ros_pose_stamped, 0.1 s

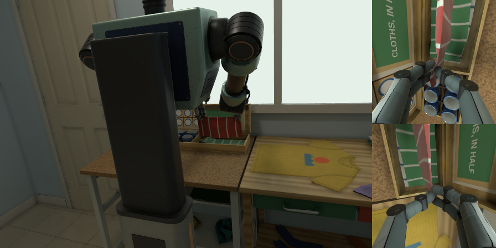R 680 -90 183, 33 8 -94, 95 -1 33, 0, tips 0 -7 143, 12 4 144, -12 3 145. L 682 114 175, 32 -8 -94, -95 1 -32, 0, tips 0 9 147, 12 -5 148, -12 -6 148. Base. Camera -664 -362 599, 88 37 -30, 36 -93 -10
right_pose: {position: {x: 0.6796, y: -0.0904, z: 0.1834}, orientation: {x: 0.695, y: 0.698, z: 0.145, w: 0.089}}
right_gripper: {position: 0.0000}
right_thumb: {thumb_x: 0.0000, thumb_y: -0.0069, thumb_z: 0.1427}
right_index: {index_x: 0.0115, index_y: 0.0042, index_z: 0.1441}
right_middle: {middle_x: -0.0115, middle_y: 0.0030, middle_z: 0.1451}
left_pose: {position: {x: 0.6821, y: 0.1140, z: 0.1751}, orientation: {x: -0.689, y: 0.705, z: -0.144, w: 0.087}}
left_gripper: {position: 0.0000}
left_thumb: {thumb_x: 0.0000, thumb_y: 0.0091, thumb_z: 0.1471}
left_index: {index_x: 0.0115, index_y: -0.0054, index_z: 0.1484}
left_middle: {middle_x: -0.0115, middle_y: -0.0063, middle_z: 0.1476}
base: {forward: 0.0000, left: 0.0000, turn_left: 0.000}

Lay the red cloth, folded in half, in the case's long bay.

right_pose: {position: {x: 0.6970, y: -0.0910, z: 0.1800}, orientation: {x: 0.693, y: 0.695, z: 0.154, w: 0.117}}
right_thumb: {thumb_x: 0.0000, thumb_y: 0.0106, thumb_z: 0.1329}
right_index: {index_x: 0.0115, index_y: -0.0089, index_z: 0.1378}
right_middle: {middle_x: -0.0115, middle_y: -0.0122, middle_z: 0.1368}
left_pose: {position: {x: 0.6984, y: 0.1144, z: 0.1723}, orientation: {x: -0.686, y: 0.701, z: -0.155, w: 0.115}}
left_thumb: {thumb_x: 0.0000, thumb_y: -0.0097, thumb_z: 0.1382}
left_index: {index_x: 0.0115, index_y: 0.0103, index_z: 0.1407}
left_middle: {middle_x: -0.0115, middle_y: 0.0071, middle_z: 0.1417}
base: {forward: -0.0001, left: 0.0002, turn_left: 0.000}
